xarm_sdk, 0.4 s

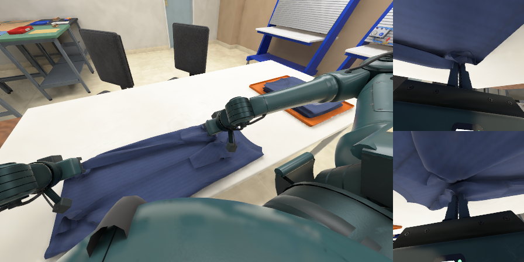R 409 -250 42, 52 0 -85, 1 100 0, 4. L 461 234 33, 62 1 -78, -1 100 1, 4. Base. Camera 102 -34 431, 62 -30 -72, -43 -90 0
right.set_servo_cartesian([409.0, -250.4, 42.1, 179.7, 31.6, 179.5])
right.set_gripper_position(35)
left.set_servo_cartesian([461.0, 234.3, 33.1, 179.3, 38.7, 179.9])
left.set_gripper_position(33)
base.move(0.0, 0.0, 0.0)

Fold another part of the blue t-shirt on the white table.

right.set_servo_cartesian([403.5, -251.1, 32.7, 179.7, 31.6, 179.5])
right.set_gripper_position(120)
left.set_servo_cartesian([448.2, 235.0, 27.8, 179.3, 38.6, 179.9])
left.set_gripper_position(126)
base.move(0.1, 0.0, 0.0)
